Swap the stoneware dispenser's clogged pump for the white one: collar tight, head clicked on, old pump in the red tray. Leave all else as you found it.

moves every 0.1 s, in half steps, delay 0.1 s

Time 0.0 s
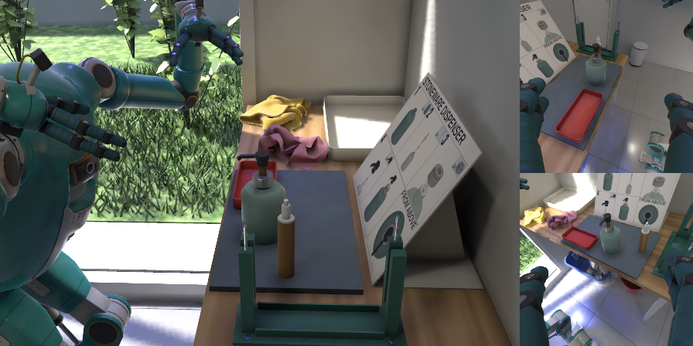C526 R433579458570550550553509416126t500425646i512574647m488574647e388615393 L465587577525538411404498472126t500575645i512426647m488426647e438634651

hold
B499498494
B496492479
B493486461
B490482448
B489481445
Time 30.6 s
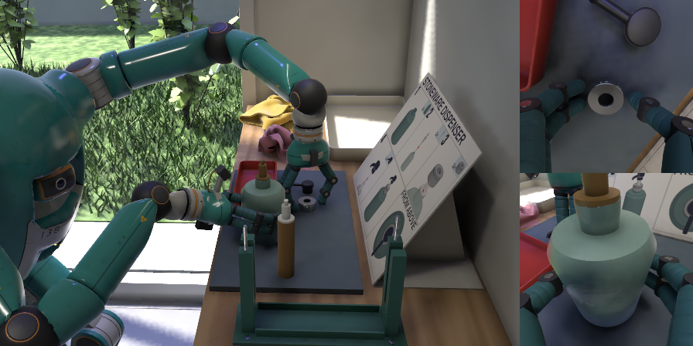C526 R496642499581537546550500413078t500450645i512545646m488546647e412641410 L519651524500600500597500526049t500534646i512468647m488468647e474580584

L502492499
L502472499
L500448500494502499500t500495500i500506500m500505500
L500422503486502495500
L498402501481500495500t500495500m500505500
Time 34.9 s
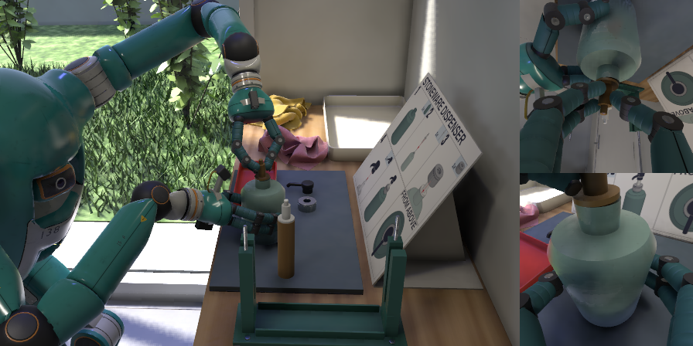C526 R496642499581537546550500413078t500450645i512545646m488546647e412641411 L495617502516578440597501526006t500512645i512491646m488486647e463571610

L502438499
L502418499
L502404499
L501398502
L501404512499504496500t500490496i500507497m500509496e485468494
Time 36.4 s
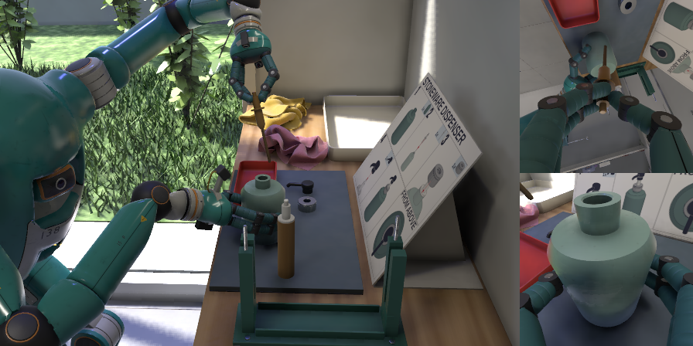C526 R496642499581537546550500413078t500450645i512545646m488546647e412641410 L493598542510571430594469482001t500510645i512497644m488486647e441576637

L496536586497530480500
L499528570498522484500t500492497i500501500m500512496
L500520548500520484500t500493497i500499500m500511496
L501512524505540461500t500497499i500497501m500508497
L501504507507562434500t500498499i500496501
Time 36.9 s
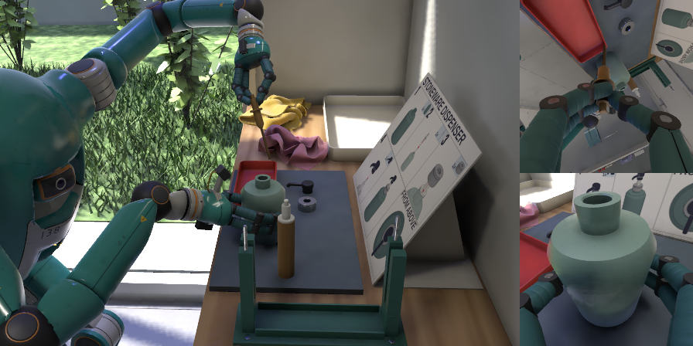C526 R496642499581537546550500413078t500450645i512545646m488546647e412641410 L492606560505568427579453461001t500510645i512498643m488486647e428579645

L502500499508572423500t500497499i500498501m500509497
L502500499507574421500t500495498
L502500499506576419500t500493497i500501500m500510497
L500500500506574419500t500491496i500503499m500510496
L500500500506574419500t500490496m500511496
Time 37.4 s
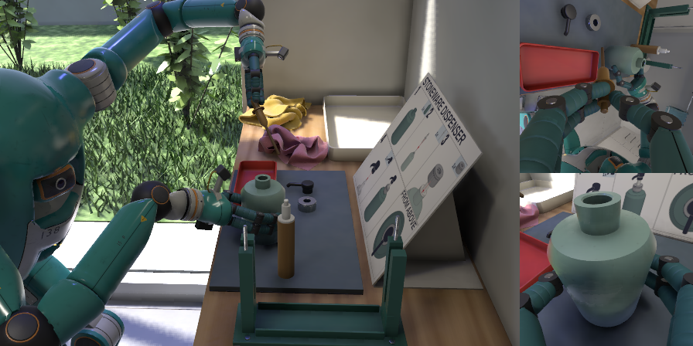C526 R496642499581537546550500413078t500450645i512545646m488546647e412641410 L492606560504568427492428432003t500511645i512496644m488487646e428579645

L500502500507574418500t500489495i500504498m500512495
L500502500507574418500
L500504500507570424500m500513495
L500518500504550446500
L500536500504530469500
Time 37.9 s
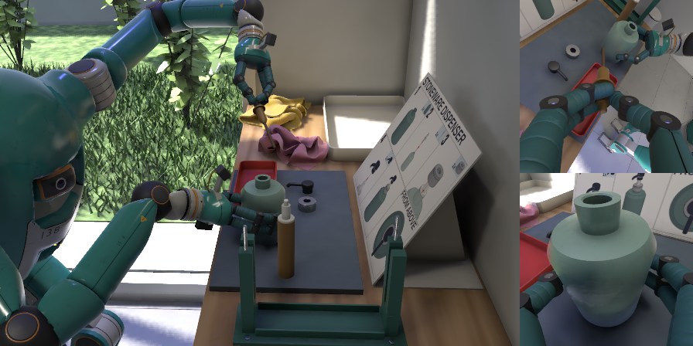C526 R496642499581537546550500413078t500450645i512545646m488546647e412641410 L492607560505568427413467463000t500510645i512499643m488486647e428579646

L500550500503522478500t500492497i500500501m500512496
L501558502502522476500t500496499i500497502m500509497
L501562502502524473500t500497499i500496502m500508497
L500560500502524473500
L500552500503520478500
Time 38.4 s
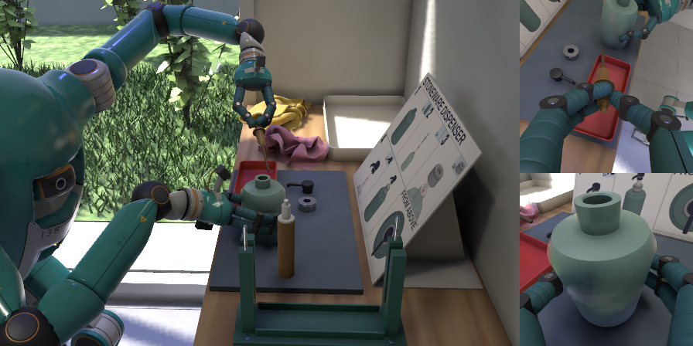C526 R496642499581537546550500413078t500450645i512545646m488546647e412641410 L492621560505568427402490484002t500511646i512497644m488486647e427580646

L500542500502516483500
L500524500
L500508500500502497500
hold
hold
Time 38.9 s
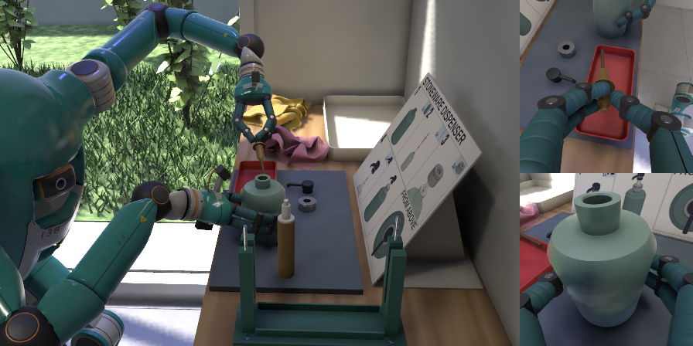C526 R496642499581537546550500413078t500450645i512545646m488546647e412641410 L492629560505568427400500494003t500511646i512496645m488487646e428580646

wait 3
L501498502
hold
L500500500
hold
Rt500531496i500476495 L500502497500502500500
L499510493498510501500
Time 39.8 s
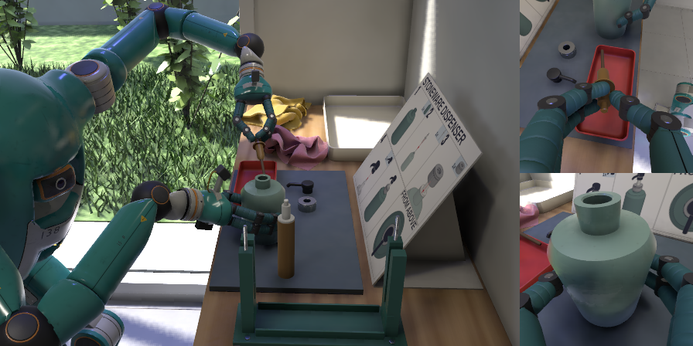C526 R496642499581537546550500413078t500450645i512545646m488546647e412641410 L492628561505568427400500494003t500511646i512496645m488487646e427580646

L499522486496518501500
L499538483496520501500
L497548487498516501500
L498548494
R499506498498502501500 L500540503500502500500
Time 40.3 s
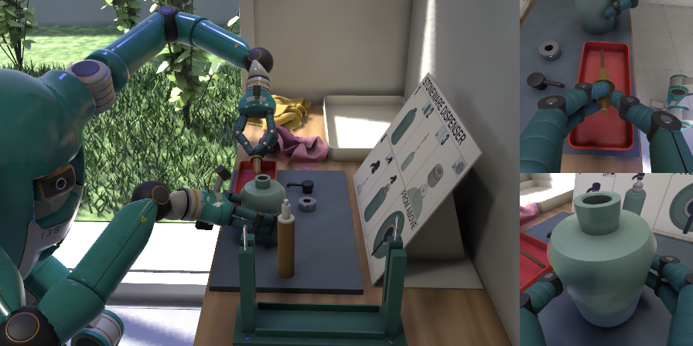C526 R496642499581537546550500413078t500450645i512545646m488546647e412641410 L491637557493566426400499508003t500511646i512496645m488487646e434582644

L502536509
L501534512
L500532510t500494498
L501530507t500495498i500500501m500507498
L500520503t500498499i500499500m500502499
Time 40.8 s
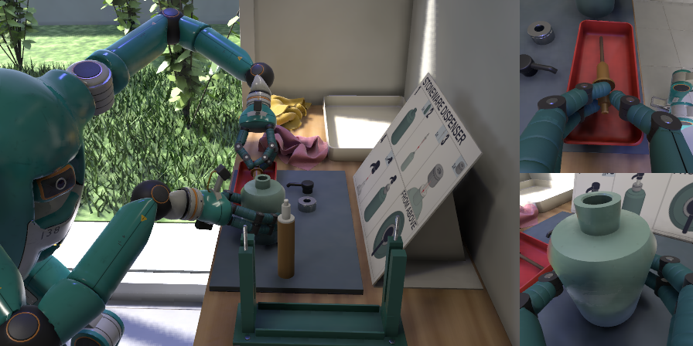C526 R496642499581537546549500413078t500450645i512545646m488546647e412641411 L491646559493566425400499508003t500512646i512497644m488486647e435584643

L500508500t500501500m500500499
L500502500t500503500i500496500m500498499
Lt500504500i500495501m500497500
Lt500505500i500493501m500496500
Lt500506500i500488502m500495500
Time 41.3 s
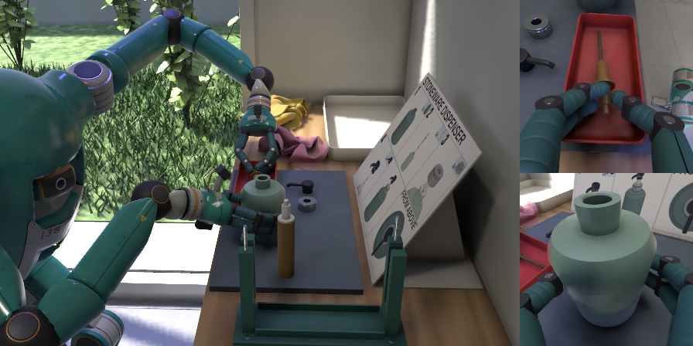C526 R496642499581537546549500413078t500450645i512545646m488546647e412641411 L491648559493566425400499508009t500515646i512494644m488483647e436584643

Lm500498500
Li500492502
Li500495501
L502490499
L502472499
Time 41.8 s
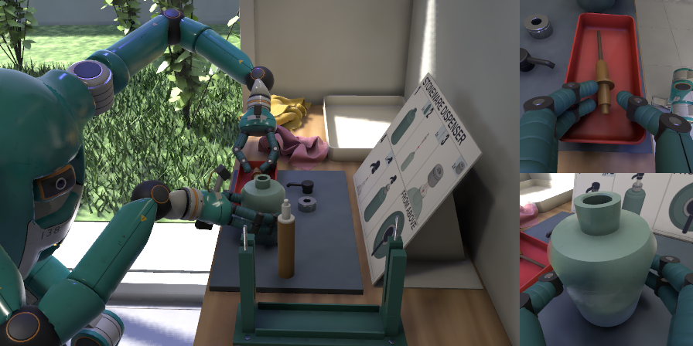C526 R496642499581537546549500413078t500450645i512545646m488546647e412641411 L491648559493566425400499508021t500520646i512482646m488481647e436584643

L500448497t500505500i500495500m500496500
L499426493501496502500i500495500
L500410484504490502500
L502402476507482502500
L501404469508478504500
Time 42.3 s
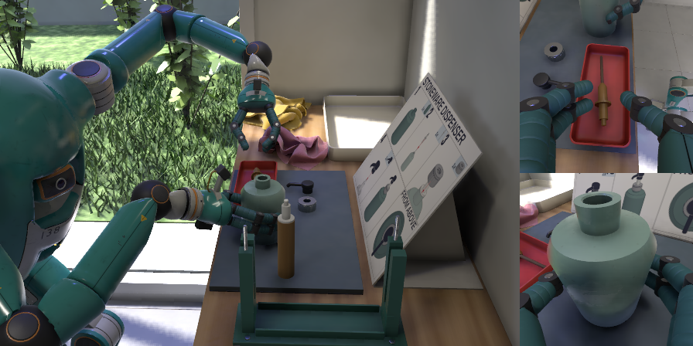C526 R496642499581537546549500413078t500450645i512545646m488546647e412641411 L492630557497568427400499503030t500524646i512477647m488477647e433582644

L502404463506478505500
L503412452506476505500
L504424436509472505500
L506442419512470506500
L509462407512472506500
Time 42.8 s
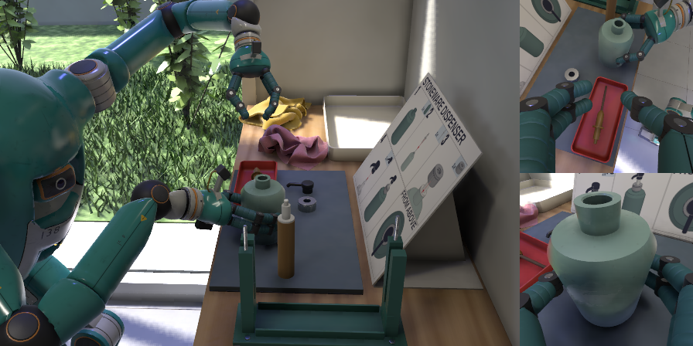C526 R496642499581537546549500413078t500450645i512545646m488546647e412641411 L492607544511575434402496479031t500525646i512476647m488477647e437579641

L508482400509472505500
L508494397508472504500
L510500399508474504500
L510504399509474505500
L510504399511474504500e556474393
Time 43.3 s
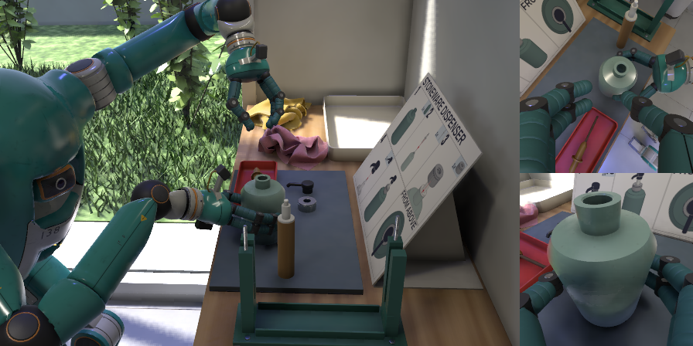C526 R496642499581537546549500413078t500450645i512545646m488546647e412641411 L495603518523581446411495454031t500525646i512476647m488477647e458576621

L510502396510474503500e545470386
L510502396510474503500e536472380
L511504400510474503500e526476378
L512502402510474503500e514476378
L510500406508476501500
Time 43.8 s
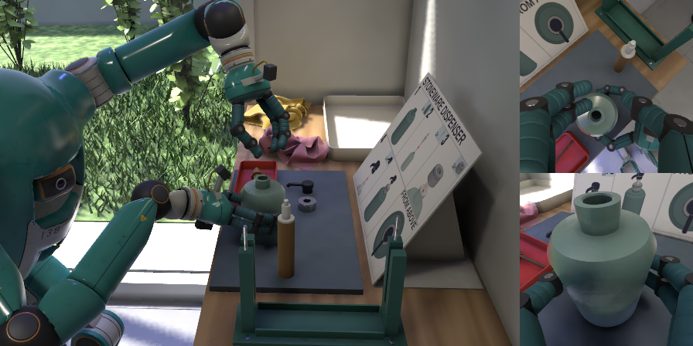C526 R496642499581537546549500413078t500450645i512545646m488546647e412641411 L498604490531587461425498434031t500525646i512476647m488477647e469569589

L508500420506480501500
L506500439504486502500
L504500466503490500500
L502500486
hold
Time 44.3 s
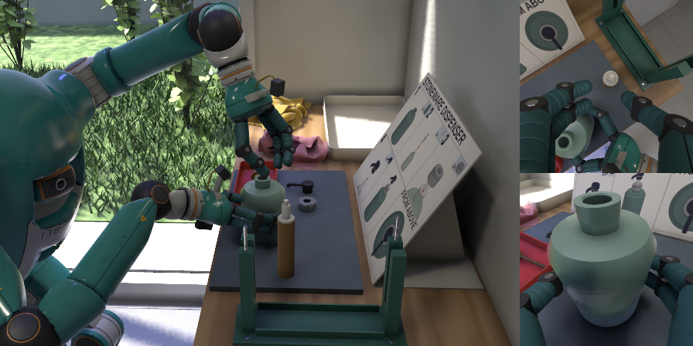C526 R496642499581537546549500413078t500450645i512545646m488546647e412641411 L499604474535589471436500423031t500525646i512476647m488477647e469566565

hold
hold
hold
L502518493500502500500t500499500i500501500
L506536485
L516556478501502502500
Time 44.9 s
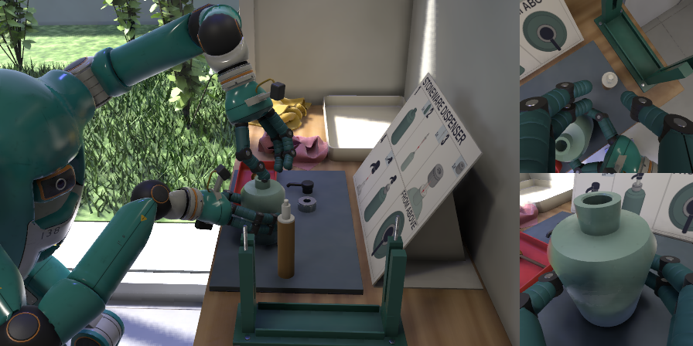C526 R496642499581537546549500413078t500450645i512545646m488546647e412641411 L500607473535589471435500424031t500525646i512477647m488477647e469567564

L522564476t500495500i500504500m500504500
L520558480t500494500i500505500m500505500
L515538486t500494500m500505500
L507518492t500494500i500505500m500505500
Lt500494500i500505500m500505500
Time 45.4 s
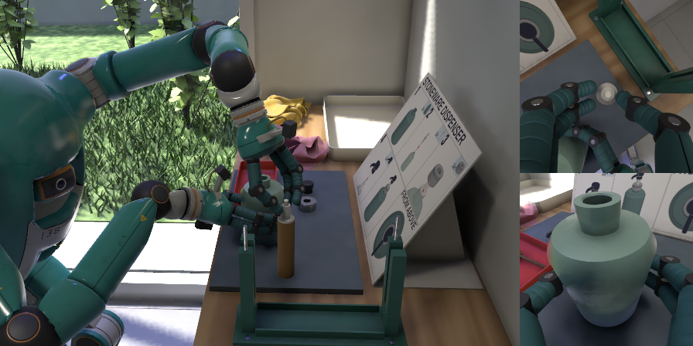C526 R496642499581537546549500413078t500450645i512545646m488546647e412641411 L504620468534589471435500424020t500518646i512481646m488481647e471574559

Lt500494500i500505500m500505500
Lt500494500i500505500m500505500
Lt500499500i500505500m500505500
Li500501500m500505500
Lt500500499i500500499m500505500
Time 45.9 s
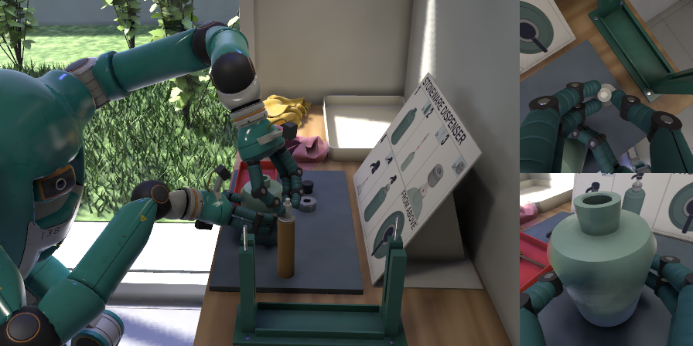C526 R496642499581537546549500413078t500450645i512545646m488546647e412641411 L504620468534589470435500424009t500513647i512486647m488488647e471575559

Lm500505500
L500498500m500505500
L500486500t500496498i500503499m500501499
L500468500t500492497i500506499m500504498
L500448500t500491496i500506498m500504497
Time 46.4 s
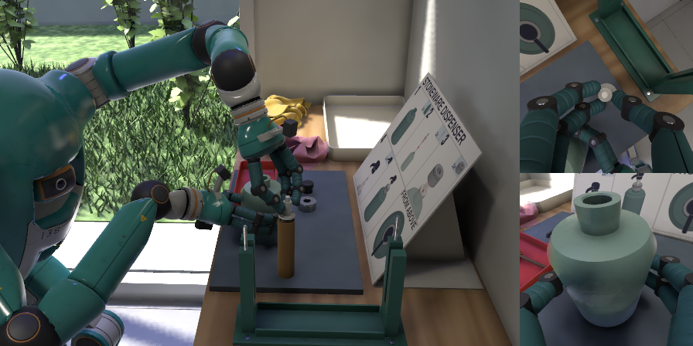C526 R496642499581537546549500413078t500450645i512545646m488546647e412641411 L504618468534589471435500424007t500513646i512486646m488492647e471574559

L502430499t500491497i500507498m500506497
L502414499
L499404498
L500400500499500498500
L499406508e475454487
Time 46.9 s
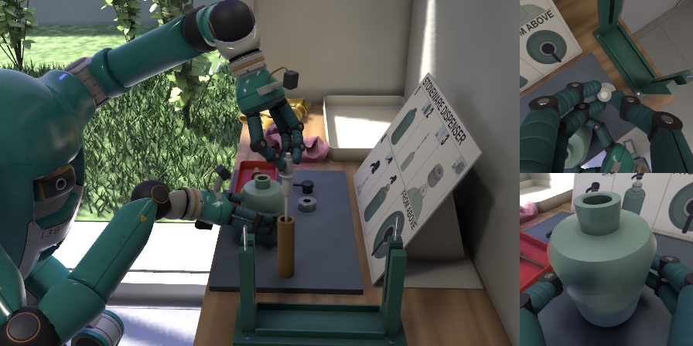C526 R496642499581537546549500413078t500450645i512545646m488546647e412641411 L504597468534589471434500424005t500512645i512487647m488492646e467566556

L490432536503498500500
L480460566506494501500i500509497m500501500
L475486585506494501500
L472502591507494502500t500492497i500510496m500499501
L472510588508496504500t500491496i500511495
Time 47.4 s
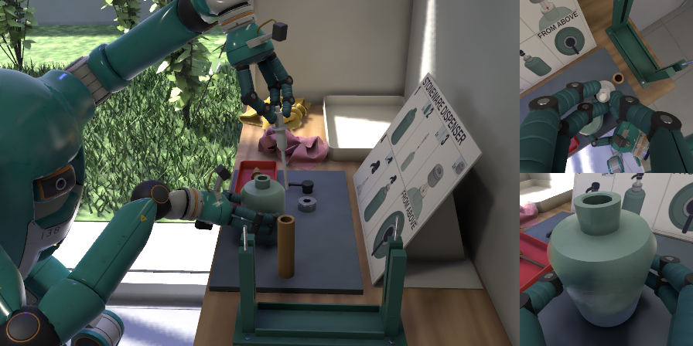C526 R496642499581537546549500413078t500450645i512545646m488546647e412641411 L500584483535590474437502422002t500511645i512486647m488497645e464557565

L474508581507496502500t500490496i500512495m500501500
L480506562506496501500i500513495
L486504541504496502500t500490495
L493502521t500492496i500512495m500500501
L498502507501500502500t500493497i500511496m500498501
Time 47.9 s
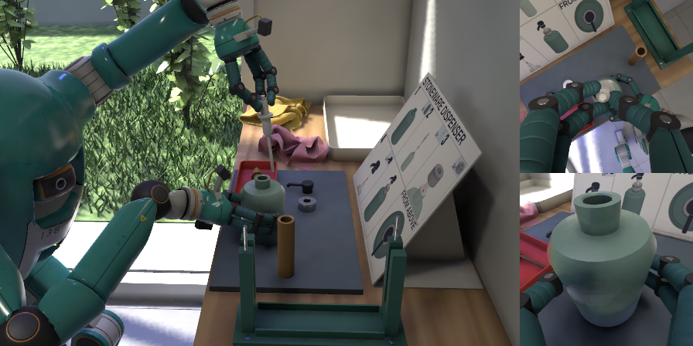C526 R496642499581537546549500413078t500450645i512545646m488546647e412641411 L494585500535591480440506420001t500510645i512486647m488497645e465557582

hold
hold
L502500499
hold
L500504500504500505500
L498510501508500514500
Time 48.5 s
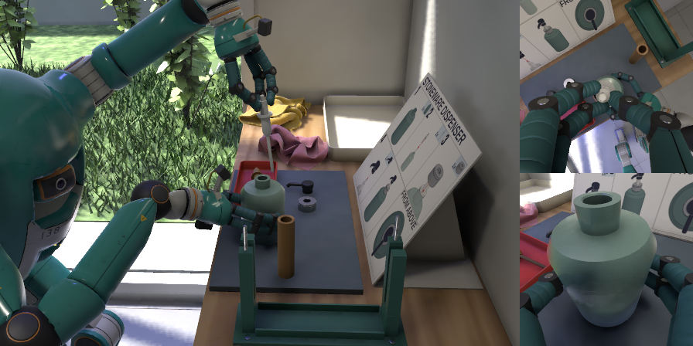C526 R496642499581537546549500413078t500450645i512545646m488546647e412641411 L494585500535592480440506420002t500510645i512486647m488496645e465557582

L498530501509500518500
L497560500505500513500
L498582501503500508500e513524510
L500590503e514528517
L498584501
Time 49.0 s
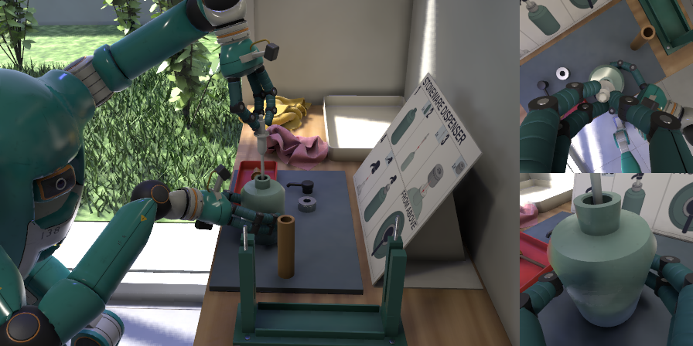C526 R496642499581537546549500413078t500450645i512545646m488546647e412641411 L493597500524596486439504421002t500510645i512486647m488496645e467561581

L500570500
L500554500500500500500
L500546500
L500534500t500497499i500506498
L500518500t500499500i500501500m500501500
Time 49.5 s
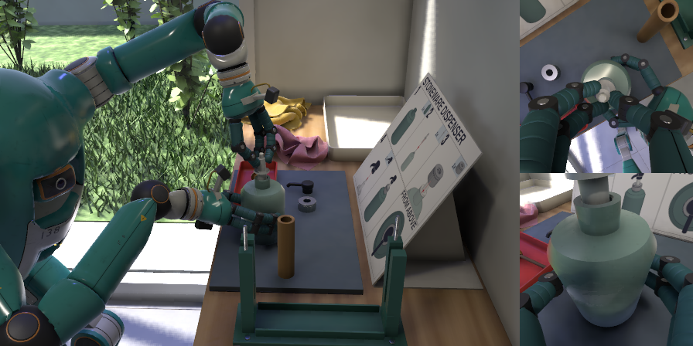C526 R496642499581537546549500413078t500450645i512545646m488546647e412641411 L493615500524596486439504421002t500510645i512486647m488496645e470569583

Lt500501500i500498500m500499500
Lt500503500i500497500m500497500
L501502502t500504500i500496500m500495500
Lt500509500i500492500m500487501
Lt500512500i500490500m500483501
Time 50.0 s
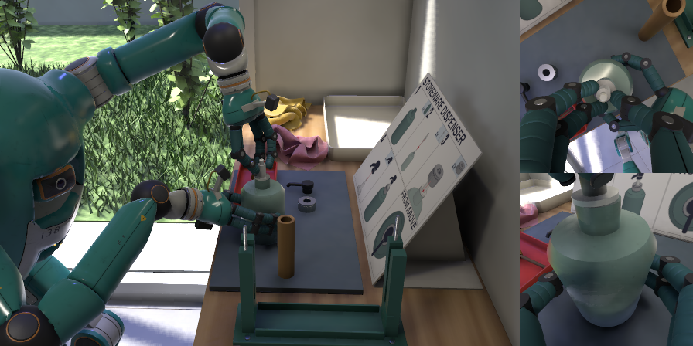C526 R496642499581537545549500413078t500450645i512545646m488546647e412641411 L493617501524596486439504421007t500513645i512483647m488494645e471570584

Li500494500
Li500498500m500491501
hold
L500498500m500498500
L500482500
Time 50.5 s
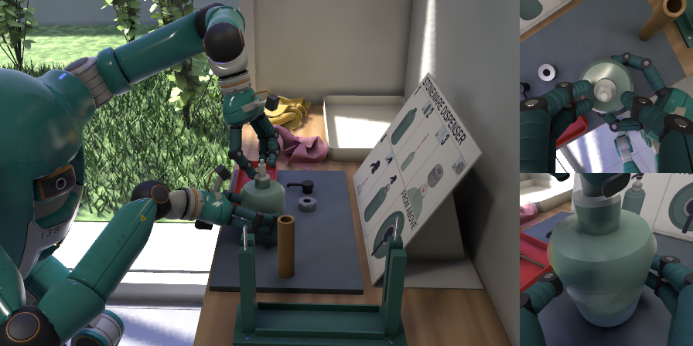C526 R496642499581537545549500413078t500450645i512545646m488546647e412641411 L493617501524596486439504421031t500525646i512476647m488478647e471570584

Ri500476497 L503460500t500503500i500497500m500496500
L512450509500492503500t500510500i500490500m500489500
L523450520501480504500
L536472533502472506500
L545498541502466509500
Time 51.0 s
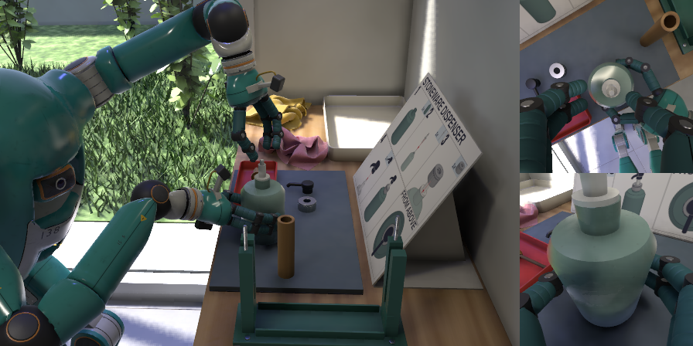C526 R496642499581537545549500413078t500450645i512545646m488546647e412641411 L496608503524596487445503417046t500532646i512469647m488469647e469566583

L548512546500464510500
L548512546502462509500e499502511
L548514546502462509500
L549514543502462509500
L544522540502464509500
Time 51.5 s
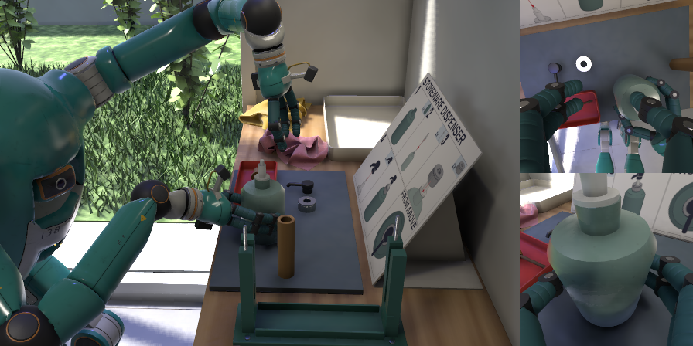C526 R496642499581537545549500413078t500450645i512545646m488546647e412641411 L508609515518598496475500403052t500535646i512466647m488466647e469567586

L539530533500464510500
L533542530500464510500
L527554525500464510500
L517566515499466511500
L509576508497466512500
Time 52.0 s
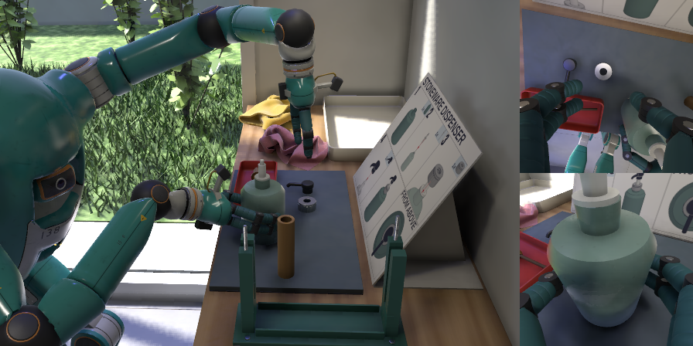C526 R496642499581537545549500413078t500450645i512545646m488546647e412641411 L518619524508600501509500400052t500535646i512466647m488466647e471572585

L505570503499472511500
L501552502499480508500
L500530500500490503500
hold
hold
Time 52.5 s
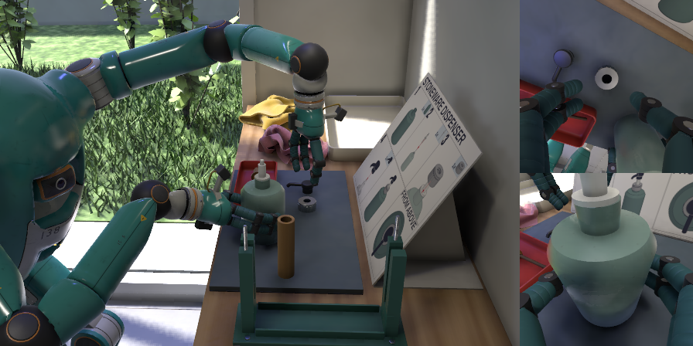C526 R496642499581537545549500413078t500450645i512545646m488546647e412641411 L519634525500600501531501405052t500535646i512466647m488466647e474580585

hold
L500518500t500498500i500502500m500501500
L499538498498500501500t500495499i500505499m500504499
L499558498t500498500i500502500m500501500e502516506
L499566498t500495499i500504499m500504499e502522509
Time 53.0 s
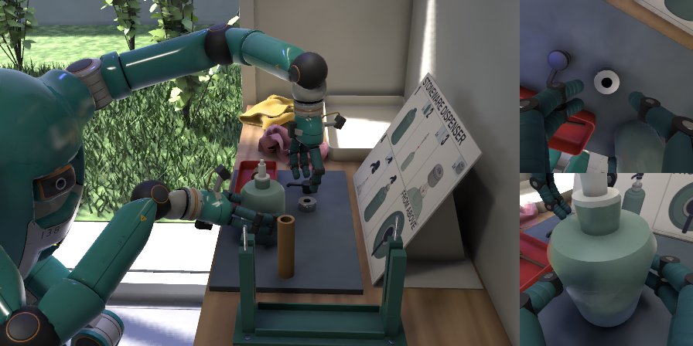C526 R496642499581537545549500413078t500450645i512545646m488546647e412641411 L519640525500600500531500405047t500532645i512468647m488468646e474582586

R502506499 L498558501t500496500i500505500m500504500
L500544500
L500522500499500498500t500496501i500504501m500504501
L500508500t500496500i500505500m500504500
Lt500496500i500505500m500504500
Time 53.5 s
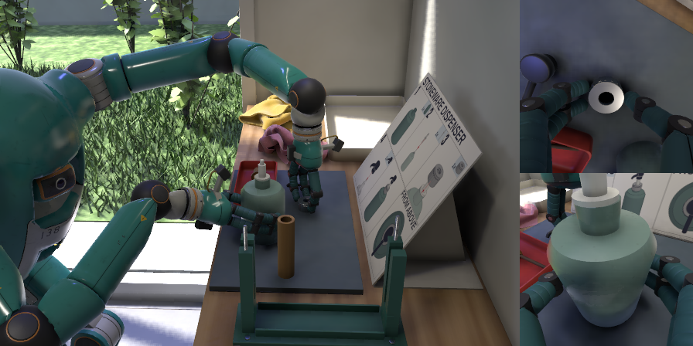C526 R496642499581537546549500413078t500450645i512545646m488546647e412641411 L518651524500600500531499405037t500527645i512474647m488472646e475586586

Lt500499500i500506500m500505500
Li500501500
Lm500504500
Lt500496499i500504499m500501500
Lt500489497i500510497m500506498
Lt500486496i500512497m500508498
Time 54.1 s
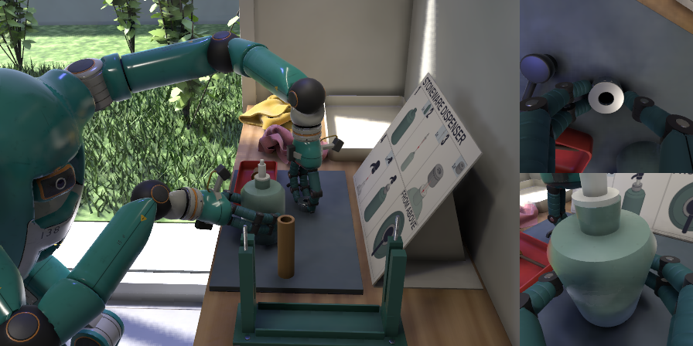C526 R496642499581537545549500413078t500450645i512545646m488546647e412641411 L518651525500600499531499405033t500526646i512476647m488476647e475586587

Lm500508497
Lm500508498
Li500512497
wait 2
L500482500500492500500
L502460499500482500500
L502438499500472500500
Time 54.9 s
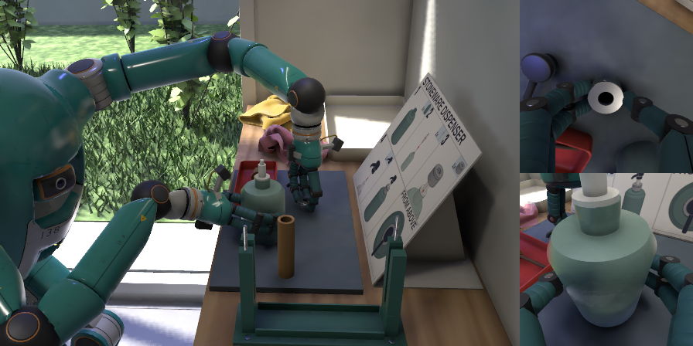C526 R496642499581537546549500413078t500450645i512545646m488546647e412641411 L518650525500600500533500406031t500525645i512476647m488477646e475586587

L500424500500466500500
L501416502498464501500
L501416502498464501500
L502416499501464502500
L500418497501464502500
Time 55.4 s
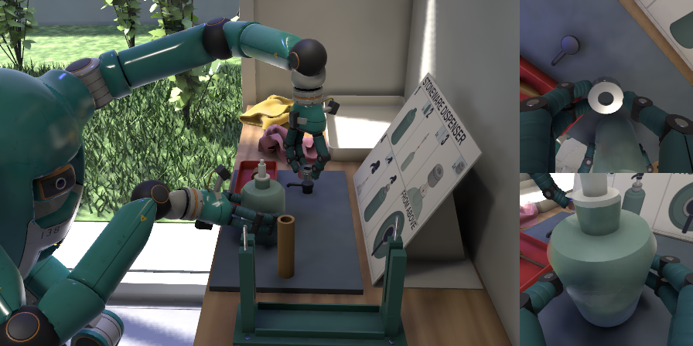C526 R496642499581537546549500413078t500450645i512545646m488546647e412641411 L518630525500600499560499420031t500525645i512476647m488477646e473577586

L498422497500464500500e486458483
L495428494500464500500
L486438485500464500500
L479450476500462500500
L470466465500464500500
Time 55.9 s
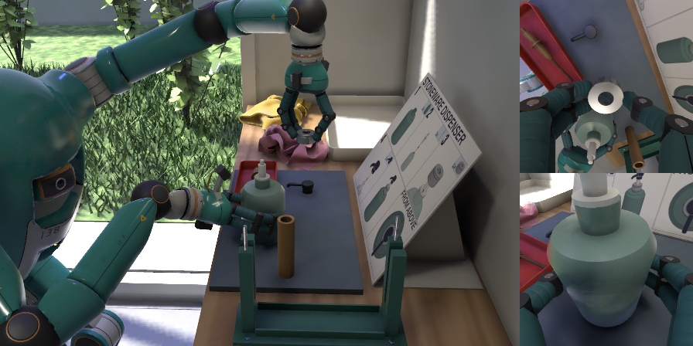C526 R496642499581537545549500413078t500450645i512545646m488546647e412641411 L517610523500600499583500445031t500525645i512476647m488477646e470567580

L461478457500464500500
L452490449500464503500
L448496444498464501500
L446500441498464501500t500486495i500513496m500509497
L446504443500464500500t500485495m500510497
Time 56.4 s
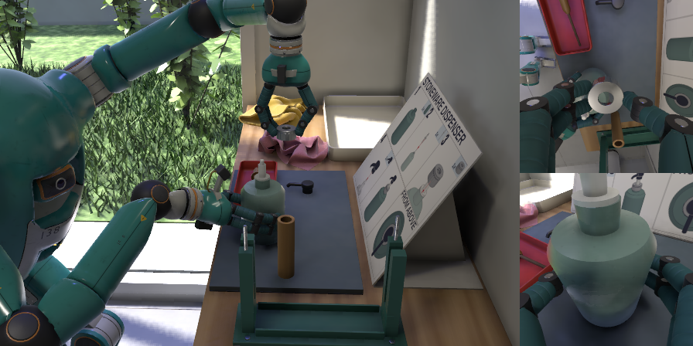C526 R496642499581537546549500413078t500450645i512545646m488546647e412641411 L505604511500600500597500476031t500525645i512476647m488477646e468563575

L457520455500468500500t500483494i500515495m500511496
L471538469500472503500m500512496
L488544484500480503500
L496540495498490501500
L500524500500496500500t500488496i500511497m500507498
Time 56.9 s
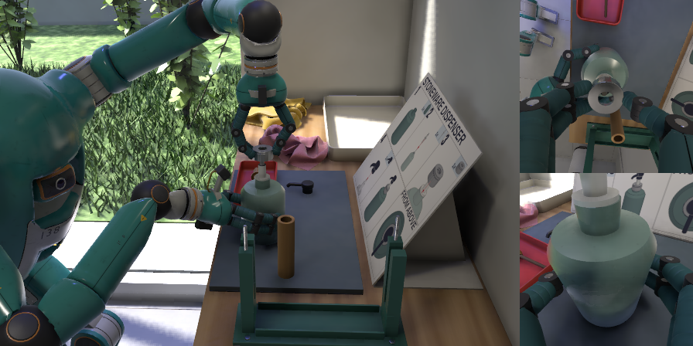C526 R496642499581537546549500413078t500450645i512545646m488546647e412641411 L495610501500600500600500503030t500525645i512477647m488478646e468563570

L501508502500498500500
hold
hold
L499506496e498496497
L499510493
